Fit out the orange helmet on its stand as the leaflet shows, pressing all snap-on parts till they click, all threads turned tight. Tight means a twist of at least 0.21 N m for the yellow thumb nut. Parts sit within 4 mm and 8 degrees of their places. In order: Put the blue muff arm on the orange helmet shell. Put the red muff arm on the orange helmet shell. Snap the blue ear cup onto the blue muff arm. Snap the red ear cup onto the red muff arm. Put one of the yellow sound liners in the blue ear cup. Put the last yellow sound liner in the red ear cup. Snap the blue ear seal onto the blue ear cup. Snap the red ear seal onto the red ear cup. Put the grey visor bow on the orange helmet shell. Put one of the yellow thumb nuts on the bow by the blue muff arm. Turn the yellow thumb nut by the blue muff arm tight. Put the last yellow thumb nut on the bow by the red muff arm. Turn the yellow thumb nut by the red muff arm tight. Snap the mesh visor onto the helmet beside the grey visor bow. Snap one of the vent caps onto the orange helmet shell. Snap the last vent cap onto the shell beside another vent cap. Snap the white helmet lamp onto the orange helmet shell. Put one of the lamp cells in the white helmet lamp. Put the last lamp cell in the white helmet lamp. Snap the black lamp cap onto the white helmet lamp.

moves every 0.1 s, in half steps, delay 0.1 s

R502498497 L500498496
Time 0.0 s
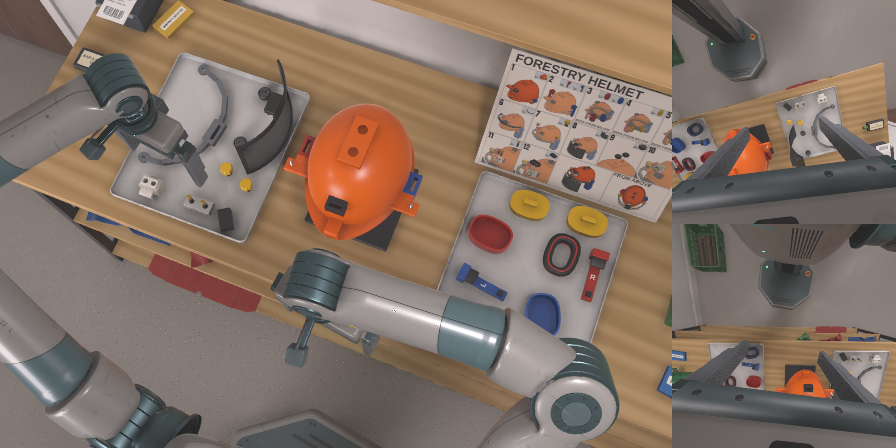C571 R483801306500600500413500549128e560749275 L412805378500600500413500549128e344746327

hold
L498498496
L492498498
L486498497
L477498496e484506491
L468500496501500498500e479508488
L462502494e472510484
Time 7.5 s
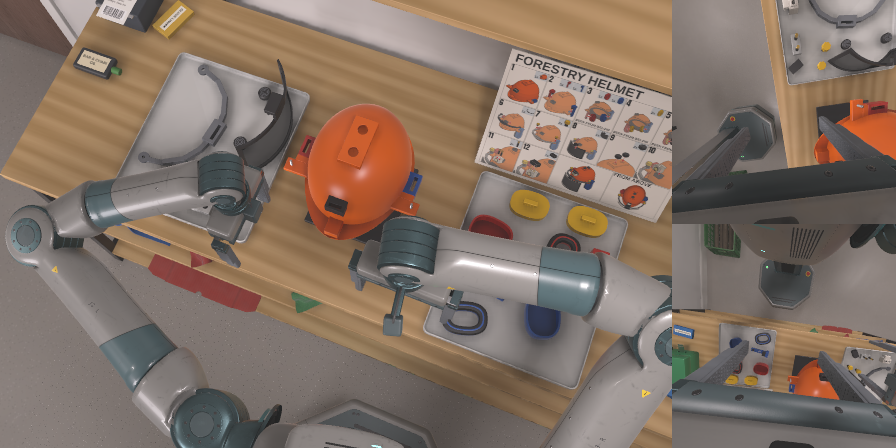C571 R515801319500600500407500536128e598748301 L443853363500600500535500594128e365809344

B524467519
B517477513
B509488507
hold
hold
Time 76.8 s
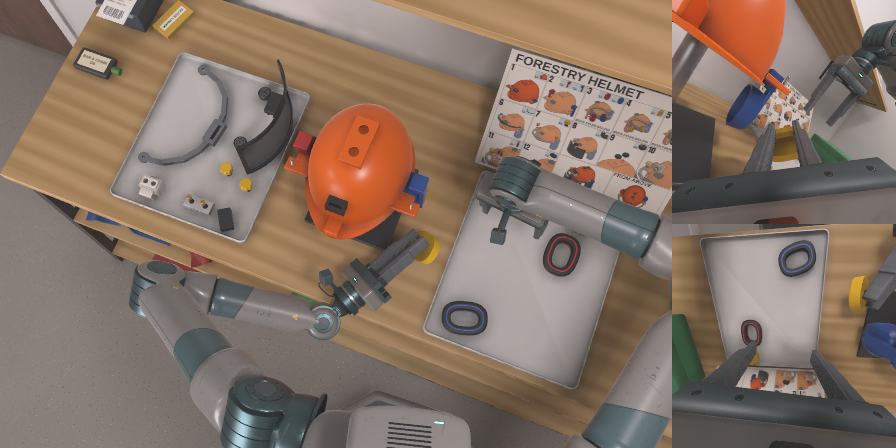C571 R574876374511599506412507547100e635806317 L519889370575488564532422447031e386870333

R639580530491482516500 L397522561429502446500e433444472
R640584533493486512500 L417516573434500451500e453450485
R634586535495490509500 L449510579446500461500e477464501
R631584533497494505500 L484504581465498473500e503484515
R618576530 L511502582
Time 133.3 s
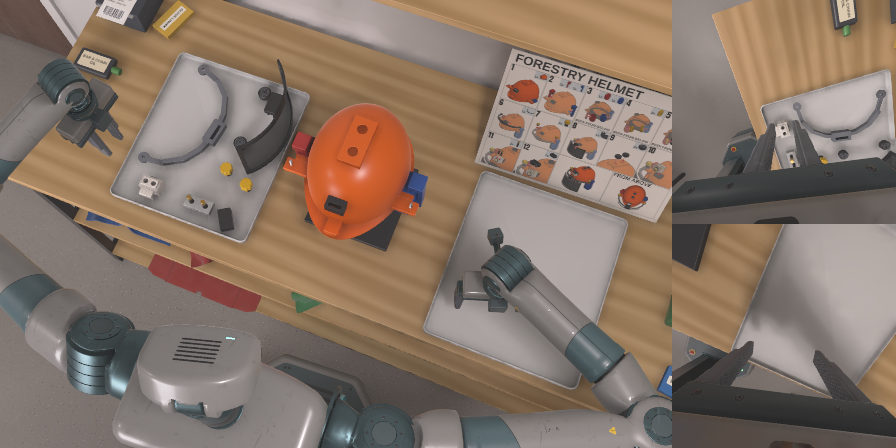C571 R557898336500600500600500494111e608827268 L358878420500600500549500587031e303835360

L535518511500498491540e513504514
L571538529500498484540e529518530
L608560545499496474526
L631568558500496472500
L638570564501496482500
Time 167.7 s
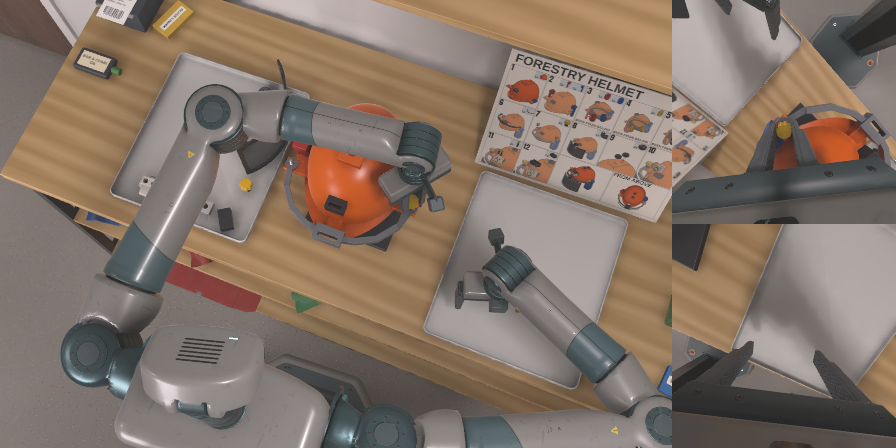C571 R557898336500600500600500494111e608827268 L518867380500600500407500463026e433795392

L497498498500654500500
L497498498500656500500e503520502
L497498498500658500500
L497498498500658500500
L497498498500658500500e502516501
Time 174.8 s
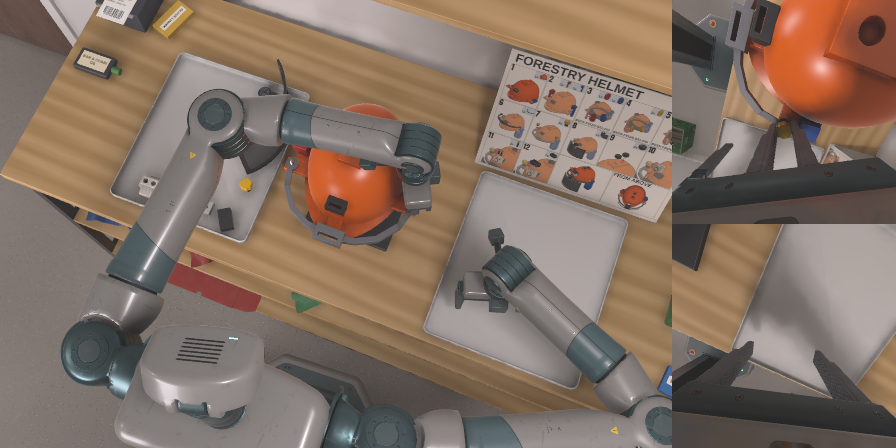C571 R557898336500600500600500494111e608827268 L518867380500600500512500599026e433803393

L497498498500658500500e505510498
L497498498500658500500
L497498498500658500500
L497498498500658500500
L497498498500660500500e505508498
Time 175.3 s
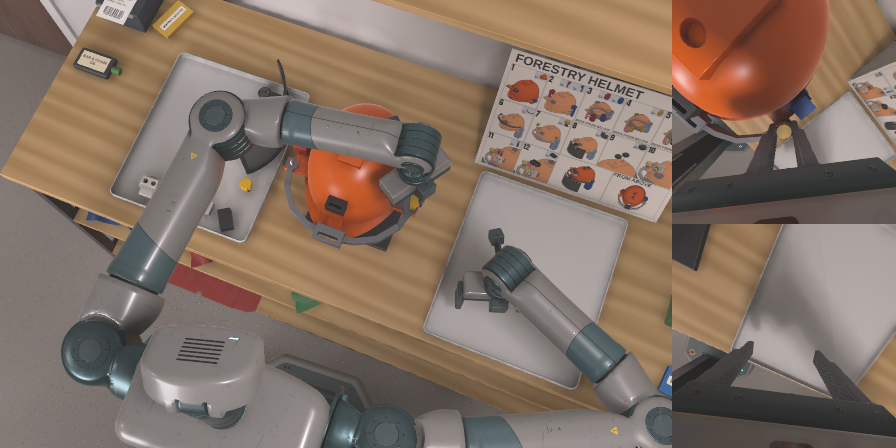C571 R557898336500600500600500494111e608827268 L518867380500600500592500539026e434805393

L497498498500660500500
L497498498500660500500
L497498498500658500500
L498498499500658500500e505512498
L498498499500640500510
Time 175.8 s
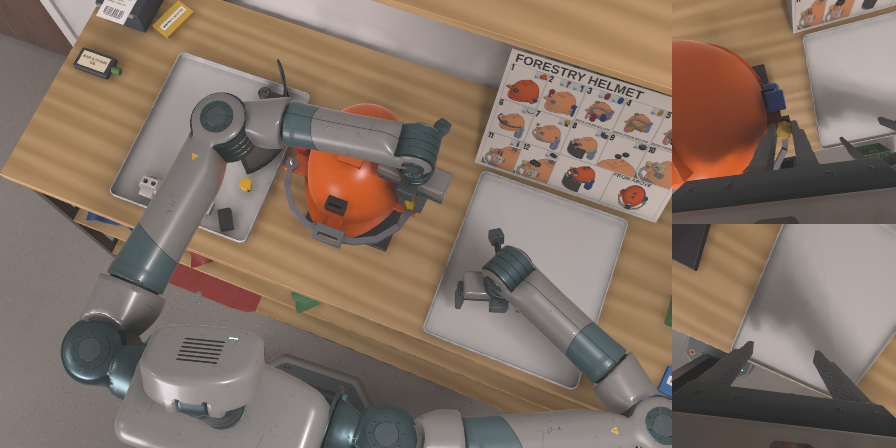C571 R557898336500600500600500494111e608827268 L518867380500600500578500438026e434807394

L498498499500598500500
hold
hold
L497498498500490500500
L497498498500440500500e501496498
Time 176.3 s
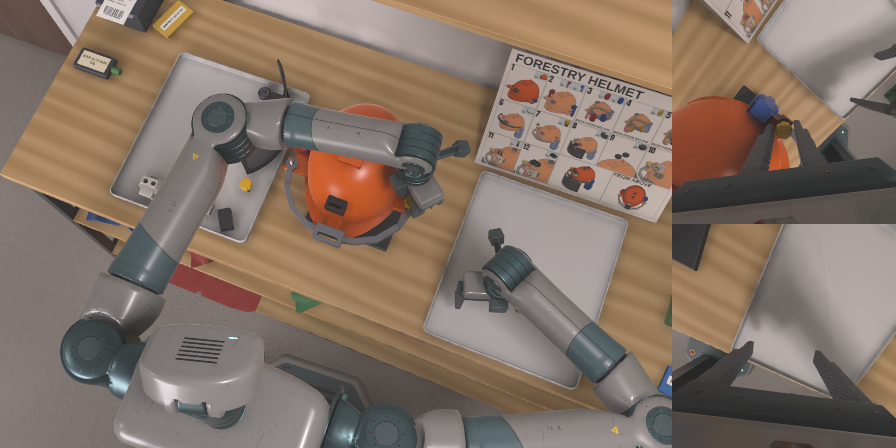C571 R557898336500600500600500494111e608826268 L518867380500600500547500412036e434807393

L497498498500394500500
L496498500500362500500
L497498498500350500500e501490498
L497498498500344500500
L497498498500342500500
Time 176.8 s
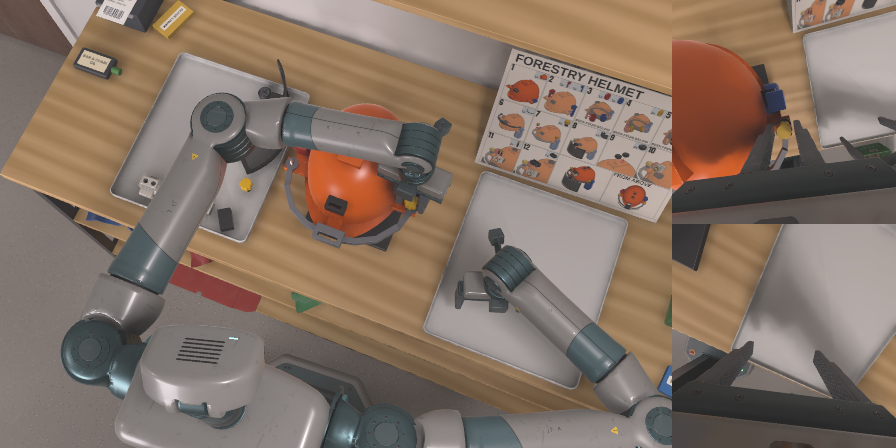C571 R557898336500600500600500494111e608827268 L518868380500600499597500475036e434806393

L498498499502342501500
L498498499502342501500e504494498
L498498499502342501500
L498498499500342500500e501490498
L497498498500342500500
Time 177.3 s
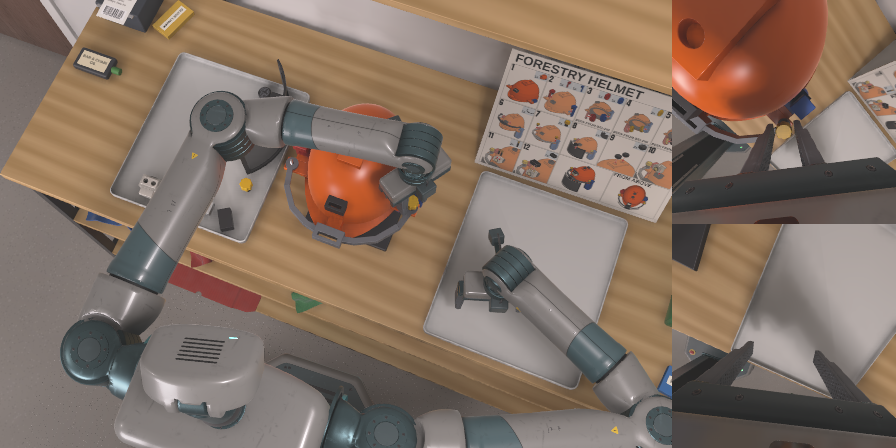C571 R557898336500600500600500494111e608826268 L518868380500600500569500572036e434804393

L496496500500342500500
L497496498500340500500e502486497
L497498498500340500500
L497498498500340500500
L498498499500342500500
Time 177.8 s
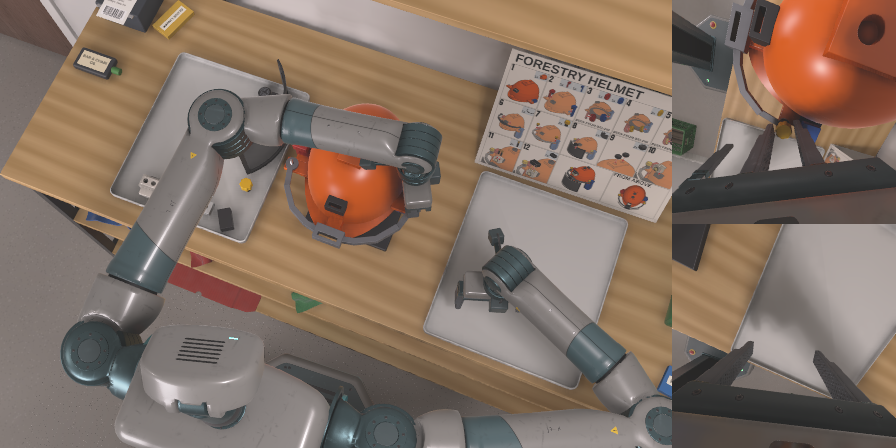C571 R557898336500600500600500494111e608827268 L518867380500600500470500595036e433802393

L497498498500342500500e504488498
L497498498500342500500
L497498498500342500500e505482496
L498498499500342500500
L498498499500342500500
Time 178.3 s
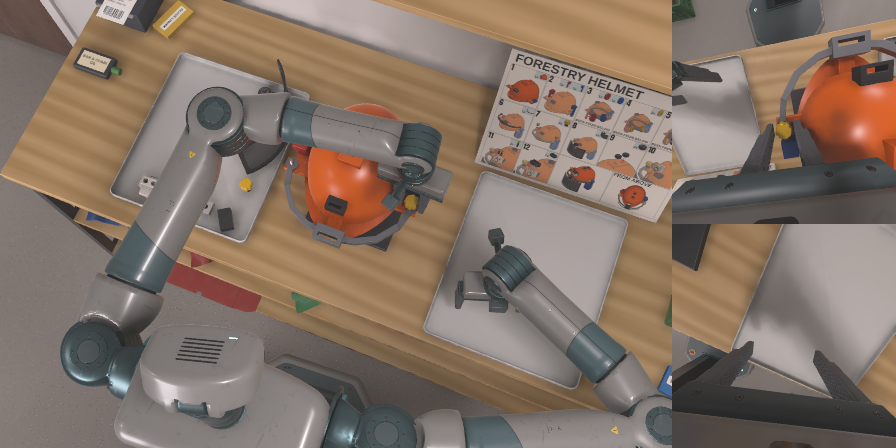C571 R557898336500600500600500494111e608827268 L518868380500600500402500520036e433799393

L498498499500342500500e503480495
L497498498500356500500
L497496498500398500500
L497498498500442500500
hold
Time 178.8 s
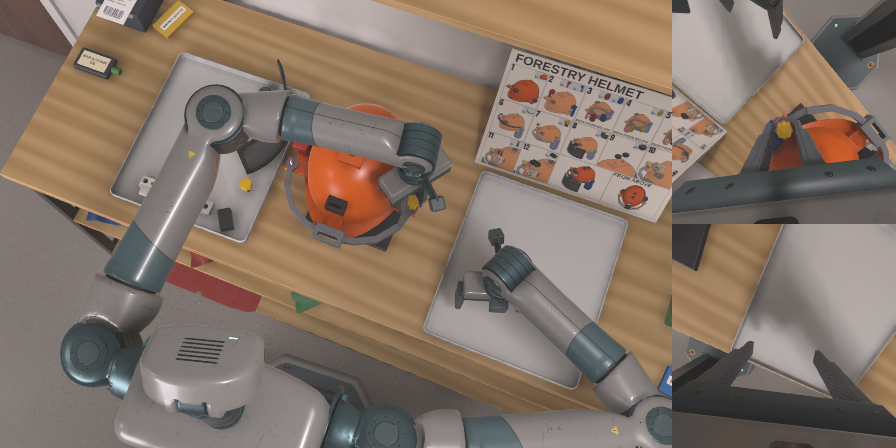C571 R557898336500600500600500494111e608827268 L518867380500600499420499441036e433795392

hold
hold
hold
L497498498501500498485
hold
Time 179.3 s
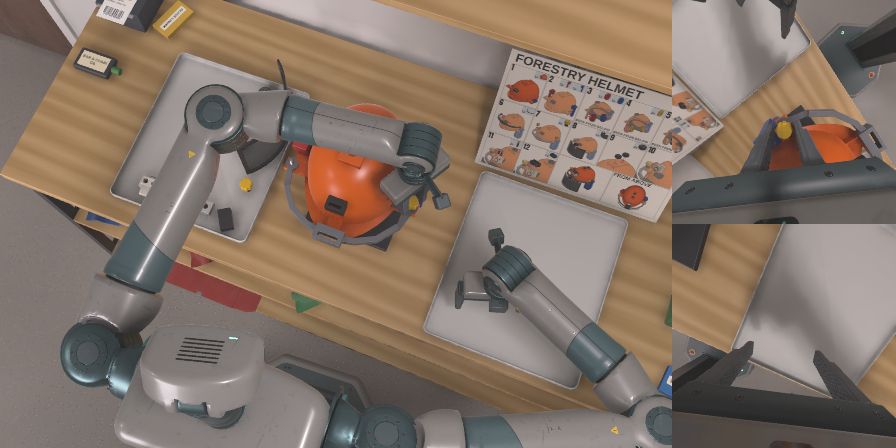C571 R557898336500600500600500494111e608827268 L518868380500600499422499438026e433795392

hold
L497498498500500500492
L497498498500514500500
L498498499500556500500
L498498499500602500500
L498498499500636500500e504518500
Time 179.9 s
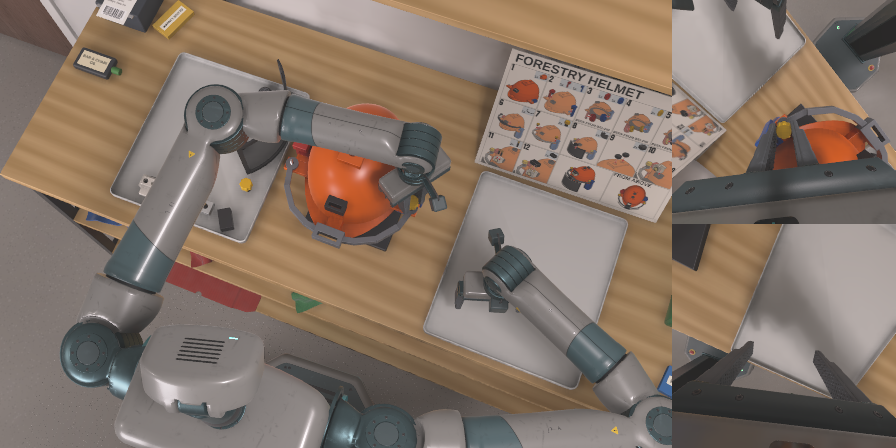C571 R557898336500600500600500494111e608827268 L518868380500600500410500457026e433797392

L498498499500650500500
L497498498500656500500
L497498498500658500500
L497498498500658500500e504516500
L497498498500658500500
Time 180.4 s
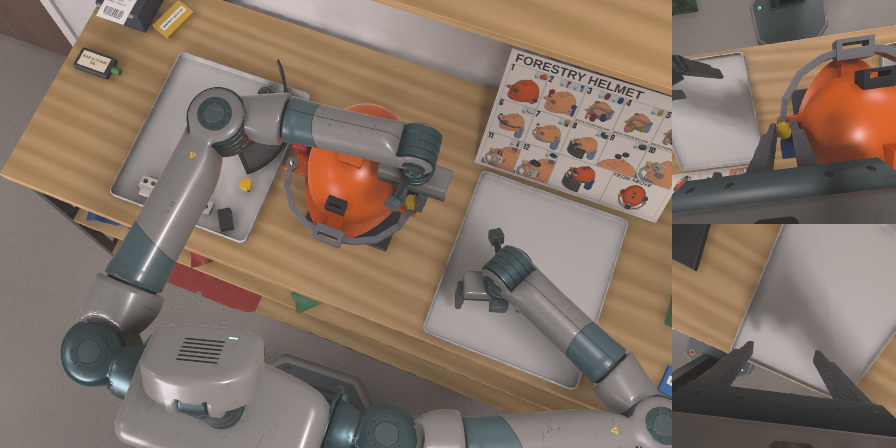C571 R557898336500600500600500494111e608827268 L518868380500600500416500555026e434800393

L497498498500658500500
L497498498500658500500
L497498498498660499500e504514500
L497498498498660499500
L498498499500660500500
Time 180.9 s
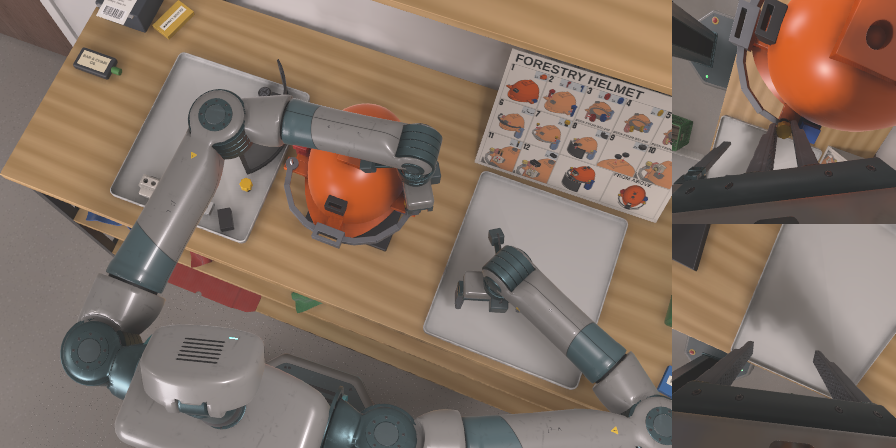C571 R557898336500600500600500494111e608827268 L518868380500600500507500600026e434803393

L498498499500658500500
L498498499500658500500e505510498
L497498498499658502500
L497498498499658502500
L497498498499658502500
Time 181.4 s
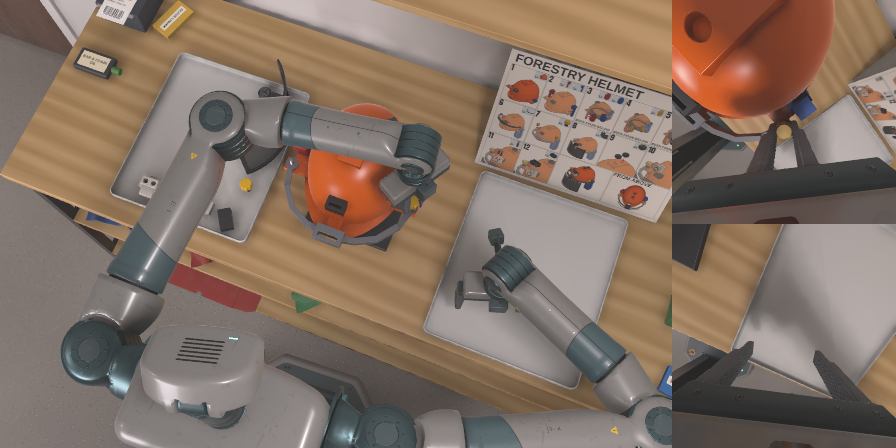C571 R557898336500600500600500494111e608827268 L518868380500600500591500542026e434805393

L497498498499658502500e505512498
L497498498499660502500
L497498498499660502500
L497498498499660502500e506504497
L497498498499648502510
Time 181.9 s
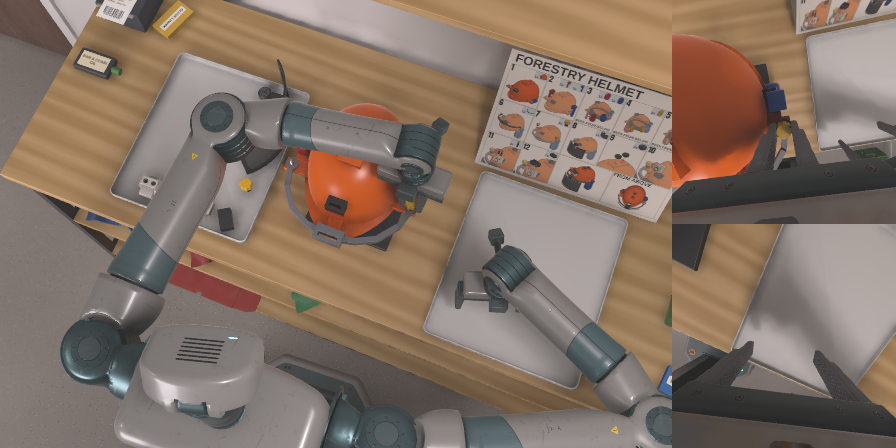C571 R557898336500600500600500494111e608826268 L518868380500600500581500441026e434807394

L497498498500606500500
L497498498500560500500
L497498498500526500500
L496498500500498500500
L498498499500450500500
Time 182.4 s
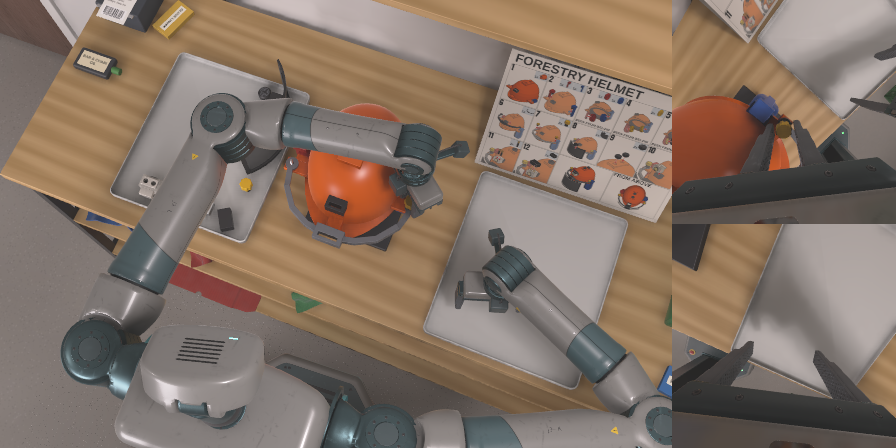C571 R557898336500600500600500494111e608827268 L518868380500600500546500411036e434807394

L498498499500404500500
L498498499500368500500e504494498
L497498498500350500500
L497498498500344500500
L497498498500342500500
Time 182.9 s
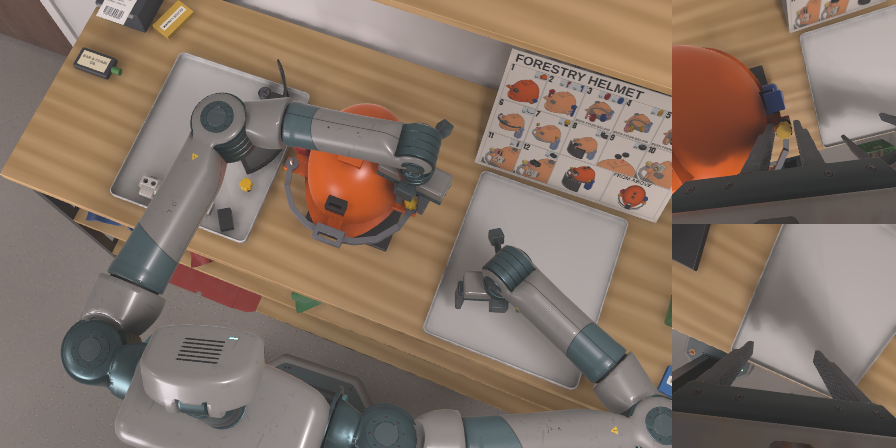C571 R557898336500600500600500494111e608827268 L518868380500600500596500471036e434806394

L497498498500342500500e504490498
L498498499500342500500
L498498499500342500500
L498498499500342500500
L497496498500342500500e504488498
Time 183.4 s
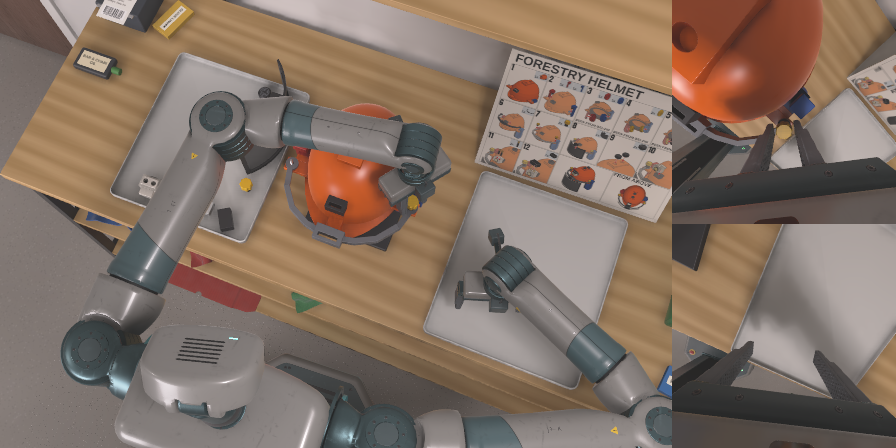C571 R557898336500600500600500494111e608827268 L518868380500600500572500569036e434805393

L497498498500342500500
L497496498500340500500
L497498498500340500500e506490497
L497498498500362500500
L498498499500408500500
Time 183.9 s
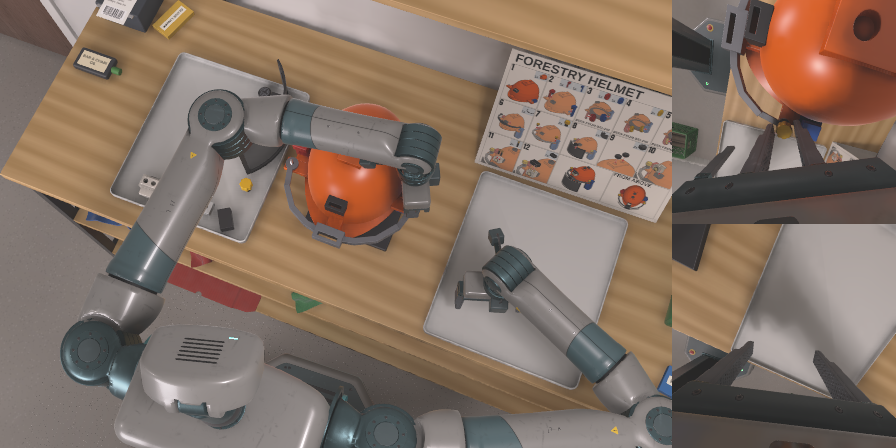C571 R557898336500600500600500494111e608826268 L518868380500600500476500597036e433802393

L498498499500452500500
hold
hold
hold
hold
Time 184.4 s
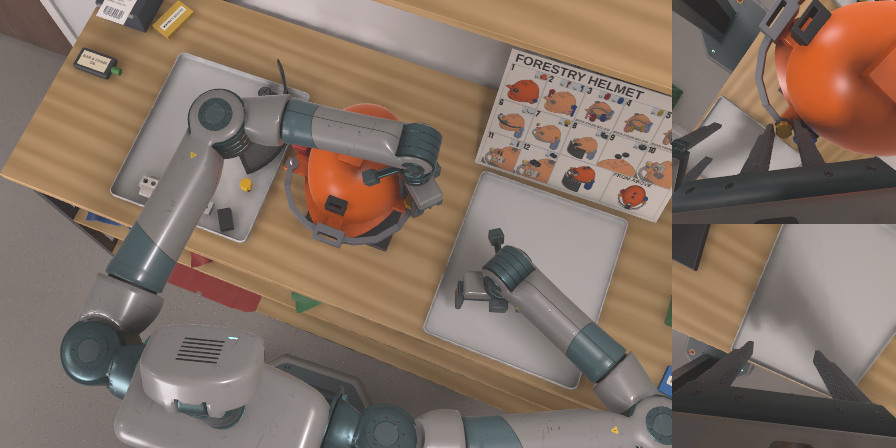C571 R557898336500600500600500494111e608826268 L518868380500600500456500590036e434802393

L497498498500500500485
hold
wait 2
L497498498500522500492
L497498498500566500500
L497498498500610500500e503510499
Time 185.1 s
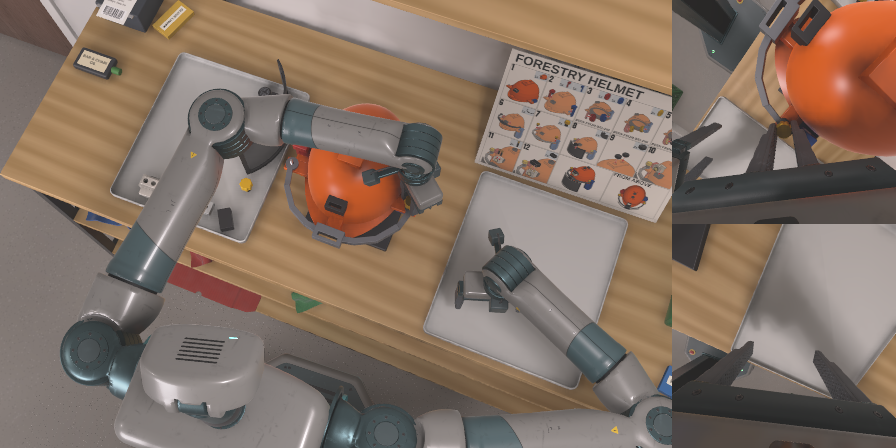C571 R557898336500600500600500494111e608826268 L518868380500600500461500592026e434802393

L497498498500638500500
L497498498500652500500
L497498498500656500500e503510499
L496498500500658500500
L496498500500658500500
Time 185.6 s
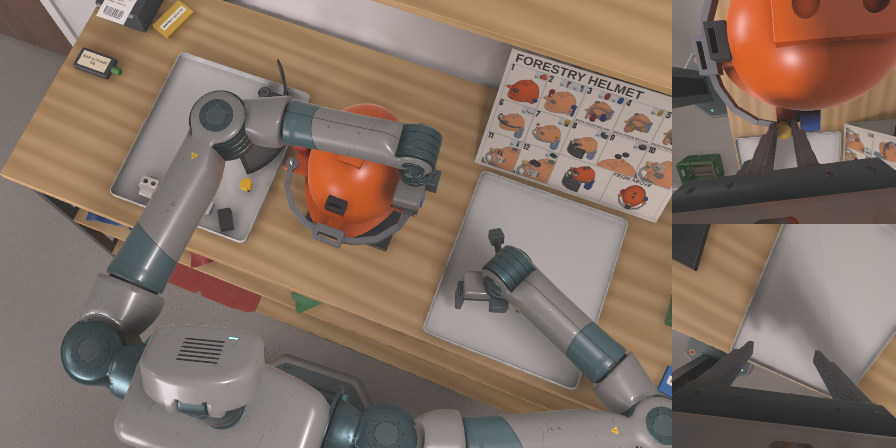C571 R557898336500600500600500494111e608827268 L518868380500600500550500587026e434804393

L496498500500658500500e503510499
L496498500500658500500
L497498501500658500500
L497498501500660500500e505510498
L498498499500660500500
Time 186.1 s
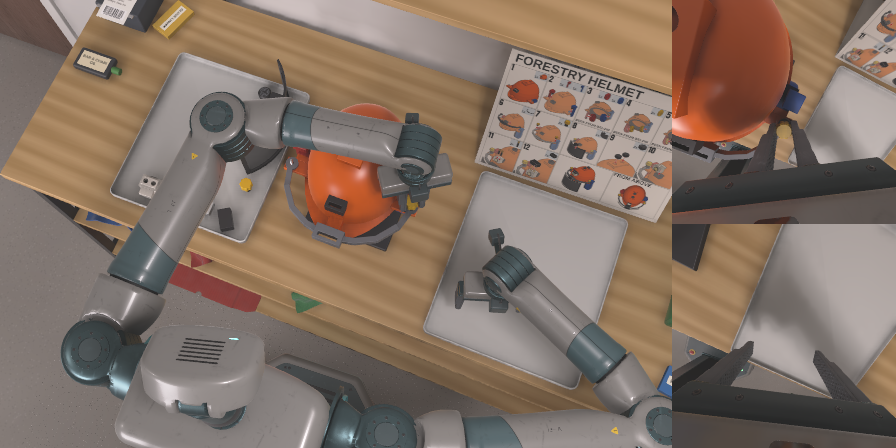C571 R557898336500600500600500494111e608827268 L518868380500600500600500499026e434806394

L497498498500660500500
L497498498500500500500e505504498
Le504496498
hold
hold
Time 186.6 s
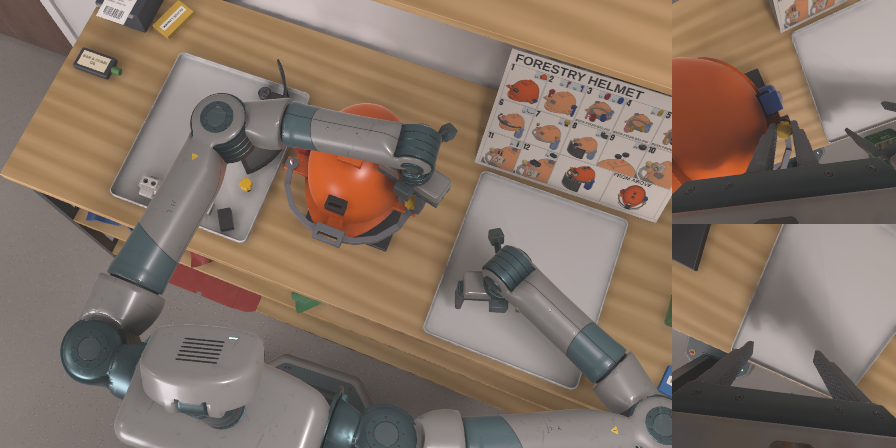C571 R557898336500600500600500494111e608827268 L518868380500600500589500454026e434806394

L497498498
L497498498500492500490
L497498498500502500500
L497498498500512500500
L496498500500522500500
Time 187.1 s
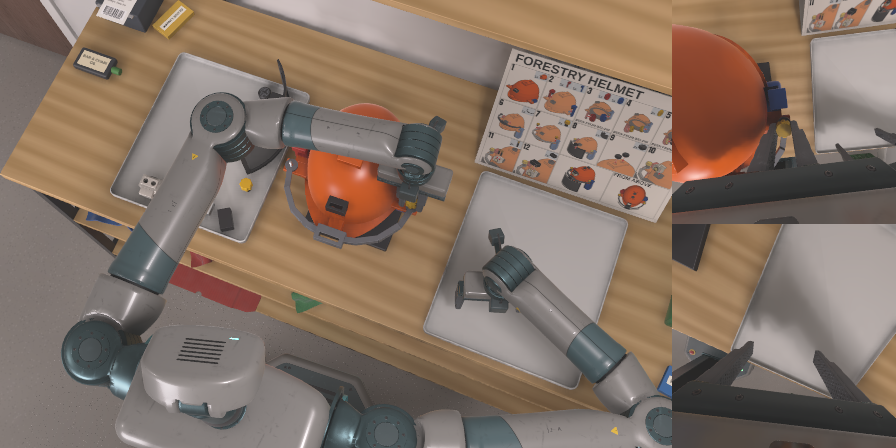C571 R557898336500600500600500494111e608827268 L518868380500600500594500466025e434806394

L497498501500530500500
L497498501500534500500
L498498499500494500500
hold
hold
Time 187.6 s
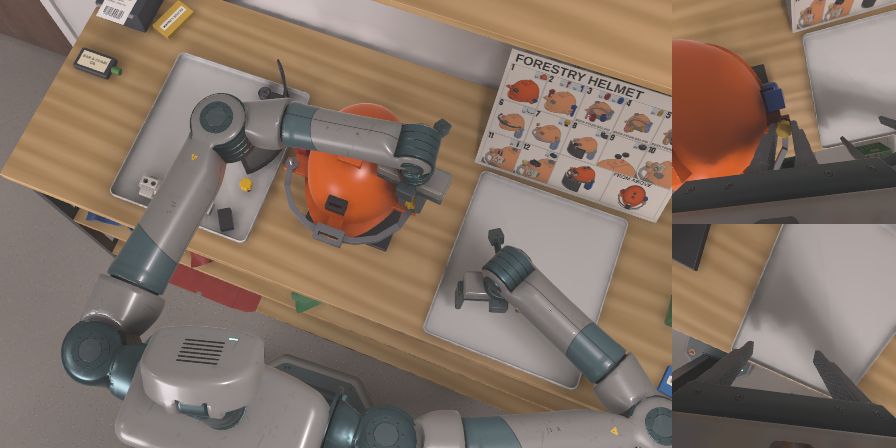C571 R557898336500600500600500494111e608827268 L518868380500600500590500457025e434807393

hold
hold
L495498497500496500513
hold
hold
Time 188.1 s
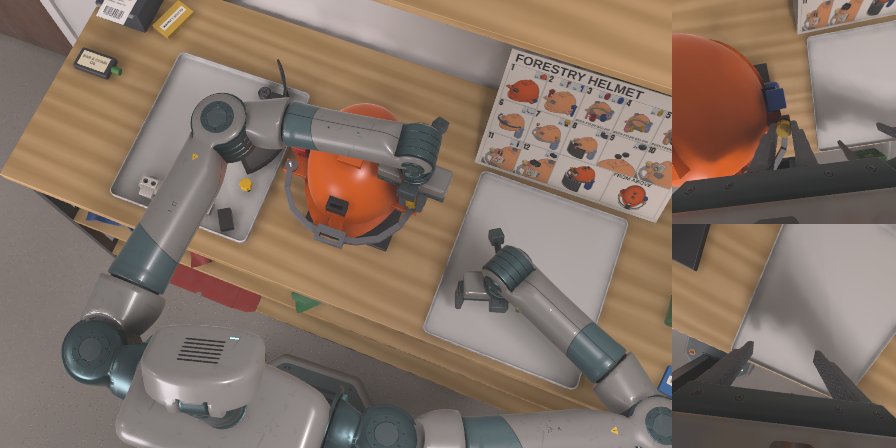C571 R557898336500600500600500494111e608827268 L518868380500600500592500461037e434807394

hold
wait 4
L499498497
hold
hold
hold
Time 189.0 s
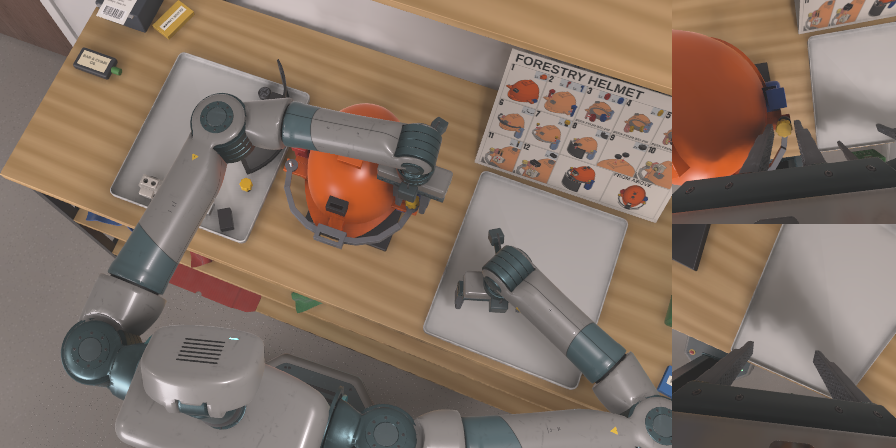C571 R557898336500600500600500494111e608827268 L518868380500600500593500462038e434807393

L497498498
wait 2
L496474500
L495448502
L485416503501496498500
L470398504500486500500e477436501
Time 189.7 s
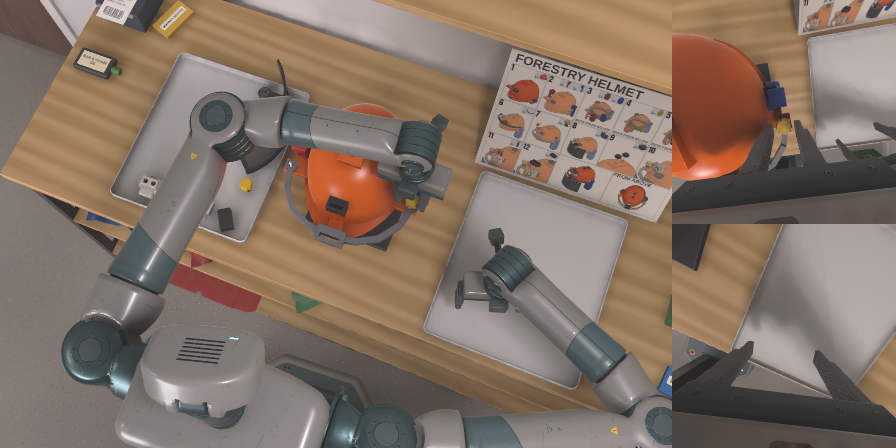C571 R557898336500600500600500494111e608827268 L518862380500600500593500463038e433804393

L440388505500476500500
L407388505500466500503
L376400508500460500500
L353416511500456500500e369436529
L337442516499454502500e347436526
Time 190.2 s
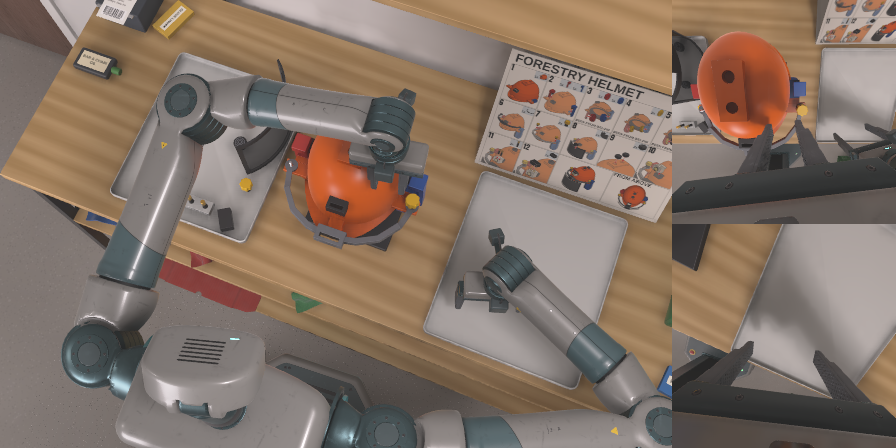C571 R557898336500600500600500494111e608827268 L501842382501600500599499483041e418791397

L330466521499454502500e336450522
L327496526497454501500e332482520
L328522532497456501500e332512517
L336552538497458501500e336536513
L347578542499462502500
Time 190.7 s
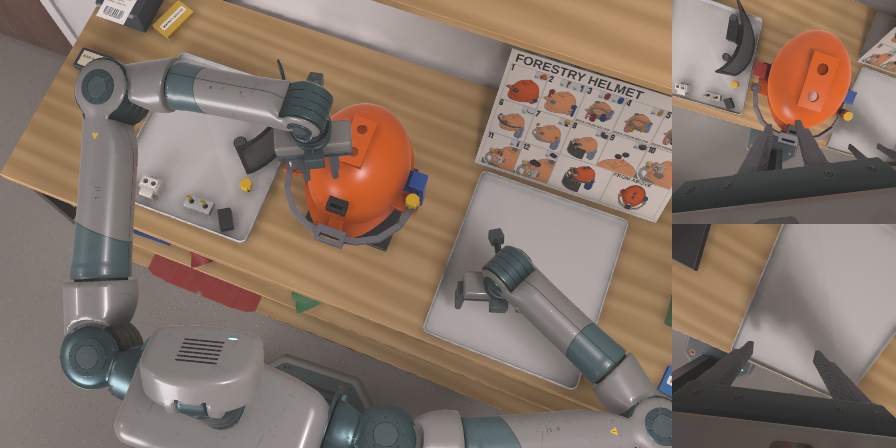C571 R557898336500600500600500494111e608827268 L469841387501600500599499513041e385786400

L362600546499466502500
L377616547499470502500
L389628550499472502500
L400638551499476502500e400586490
L410644550499480502500
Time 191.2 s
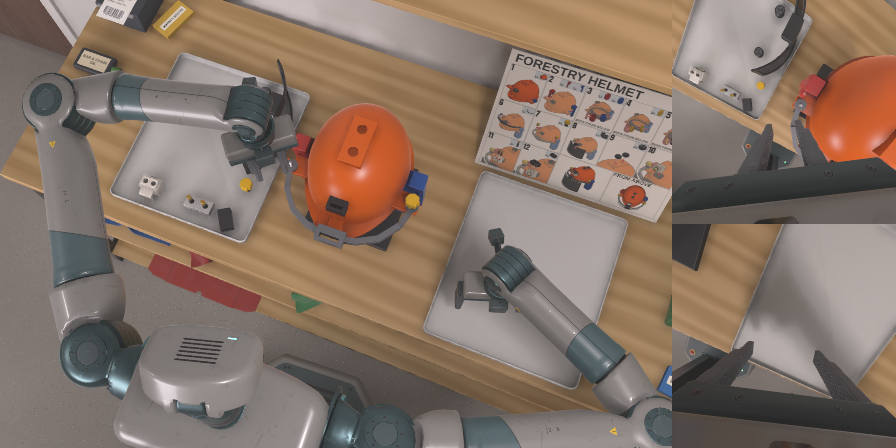C571 R557898336500600500600500494111e608827267 L445863396501600500594499533041e360802400

L415646549502484501500e422598484
L422644548502488501500e427596479
L428638546
L438622541
L449600533
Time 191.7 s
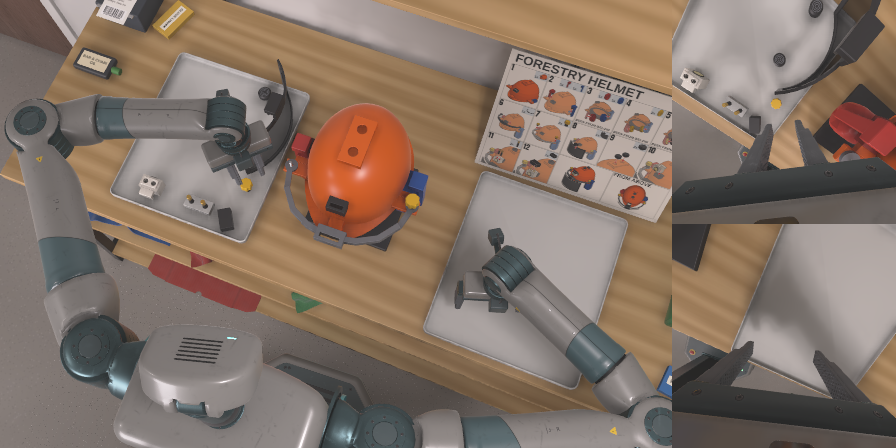C571 R557898336500600500600500494111e608827267 L430891406500600500591500541041e346819396

L465566522
hold
L491514504
L497504501
hold
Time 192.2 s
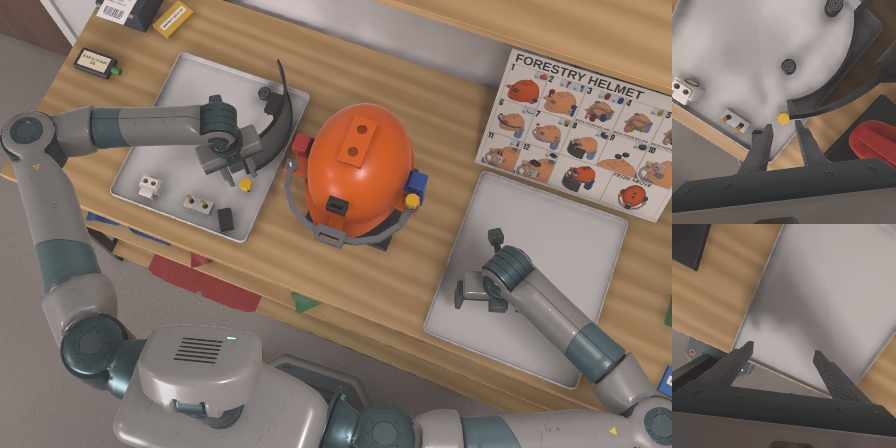C571 R557898336500600500600500494111e608827268 L426900409500600500591500541041e342823394

hold
hold
hold
hold
L501498498
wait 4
L497534501
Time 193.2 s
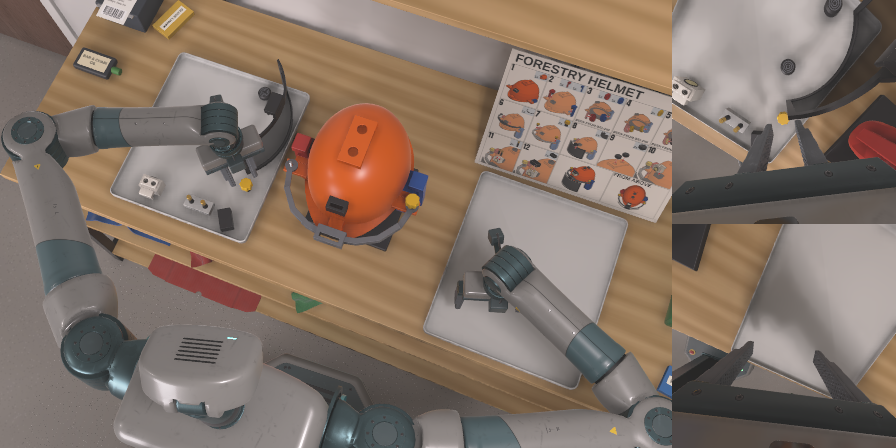C571 R557898336500600500600500494111e608827268 L426900409500600500591500541041e343823394

L495566502
L495586502
L495580502
L497556501
L498532499
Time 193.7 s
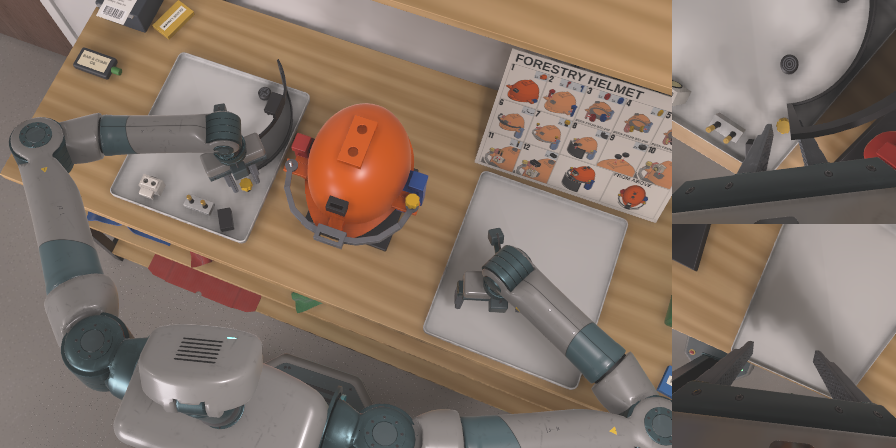C571 R557898336500600500600500494111e608827268 L426913409500600500591500541041e343830394

hold
hold
hold
L498500499500500500482
hold
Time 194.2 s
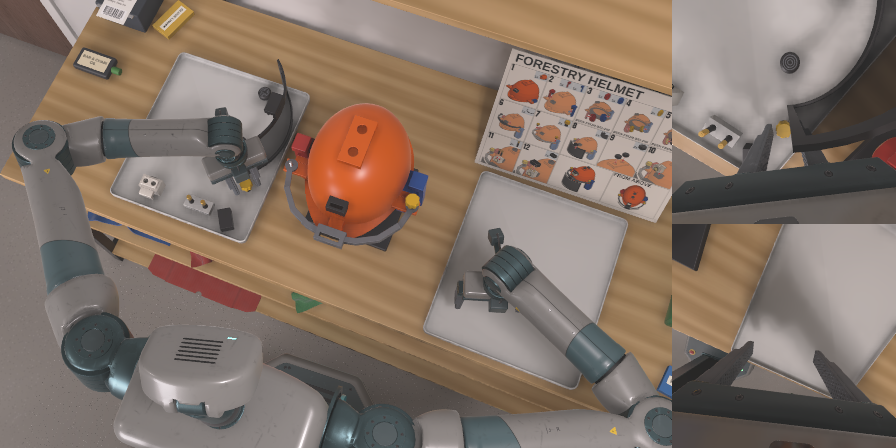C571 R557898336500600500600500494111e608827268 L426915409500600500591500541039e343831394

hold
L499498497500500500493
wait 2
L498476499500500500504e496482502
L499450497500494500500
L501420494499464497500
L506402485499428497500
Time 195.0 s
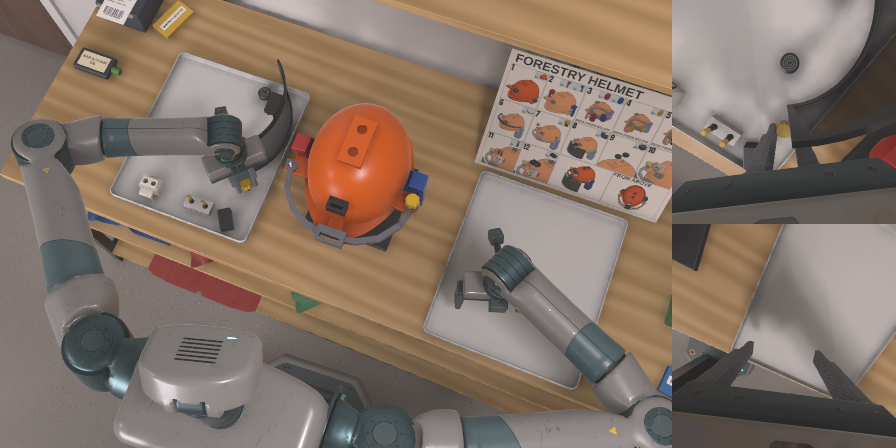C571 R557898336500600500600500494111e608827268 L426911409500600500591500542027e343828394

L511386476497396498500
L518378469495378497500e502448505
L522374464495370497500e509444508
L525374464493366496500e513440510
Re500500504 L530376467492362498500e520440509
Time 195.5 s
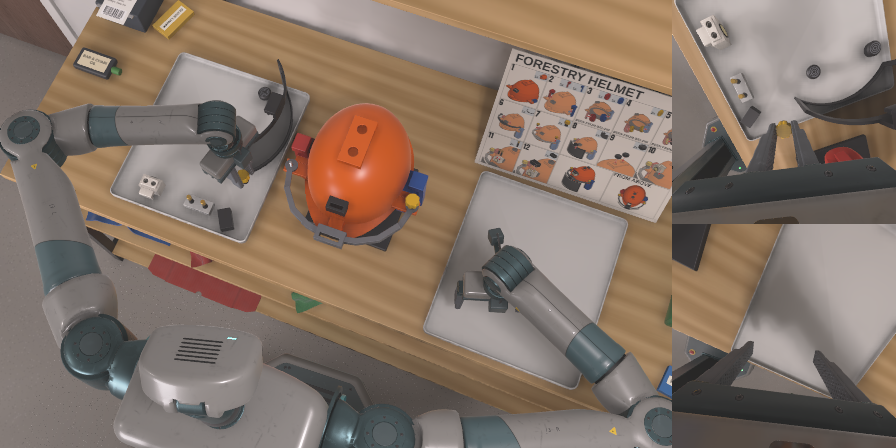C571 R557898336500600500600500494111e608827268 L429889405503600500541499591027e343818395

L532382472490358497500e525440509
L534390480489356499500e529436510
L537396487491354500500e534436510
L541406493490352501500
L542414499492348502500
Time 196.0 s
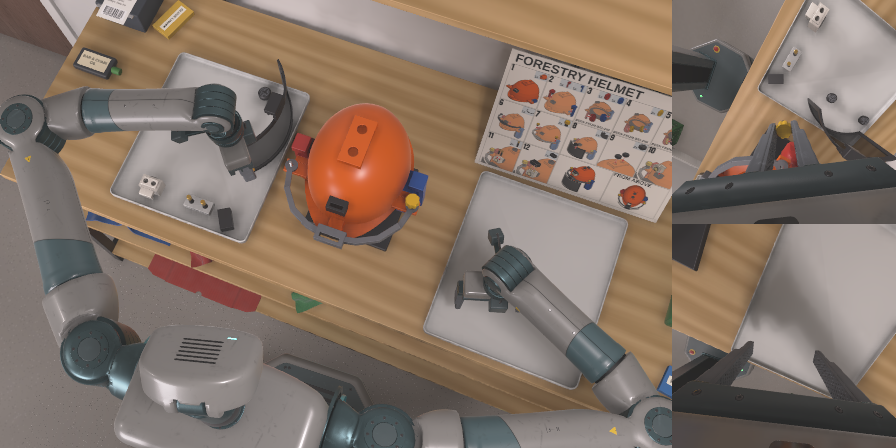C571 R557898336500600500600500494111e608827268 L436867400506600498449505586027e348806397

L546426503491348504500
L551438508493346505500
L554454510494346506500e566446510
L558468512496346507500e573448509
L558486512498346508500e571456508
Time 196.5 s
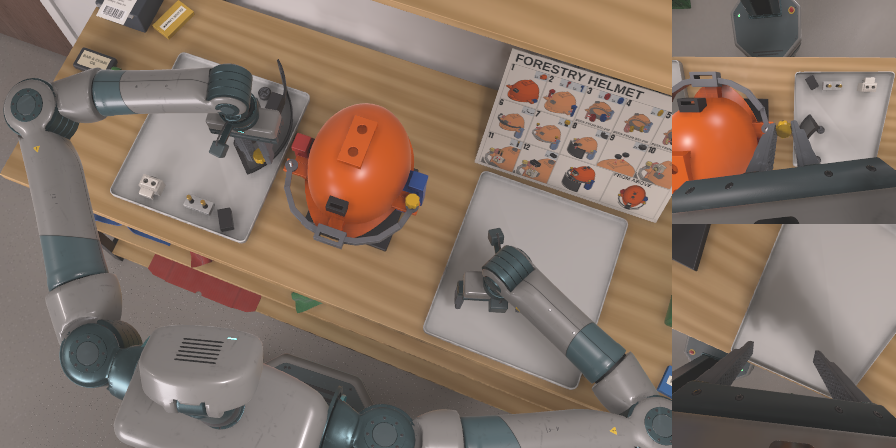C571 R557898336500600500600500494111e608827268 L446854402504600498400504501027e360795399

L556502511501352507500e571466508
L545522509502374505500
L533534507502402504500
L519532504502438501500
hold
